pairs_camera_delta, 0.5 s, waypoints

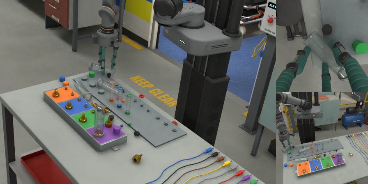R -162 -115 2115, -8 87 49, -27 46 -85, 52. Base. Camera 990, 9 -86 -50

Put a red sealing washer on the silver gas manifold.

position x=+13 y=-45 z=-43 rotation rx=-0.2 ry=+1.6 rz=+1.0 grip=-5 | base forward=+0 left=+0 turn_left=+0.0
